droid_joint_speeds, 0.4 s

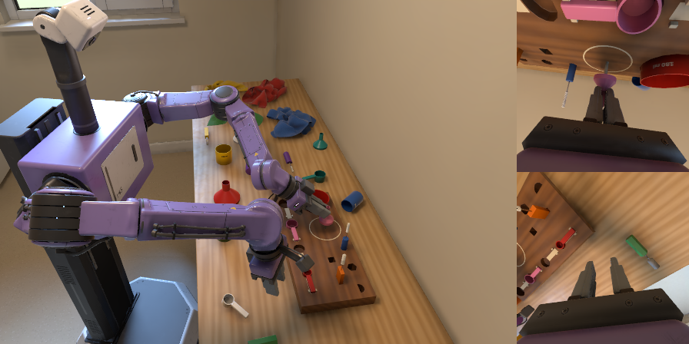R joints 137 34 33 87 111 74 20, 587 -253 132, 14 8 -99, -24 -97 -11, 29. L joints 97 14 77 79 -110 -82 110, 692 29 105, 78 11 -62, -14 99 0, 9. Torso joints 691. Base. Camera 634 -765 844, -13 78 -61, 99 16 0

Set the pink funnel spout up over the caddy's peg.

[-0.01, 0.00, 0.00, 0.01, 0.00, -0.02, 0.01, 0.69, -0.14, -0.02, -0.01, -0.04, -0.15, 0.05, 0.04, 1.00, 0.007, 0.000, 0.000, 0.000]
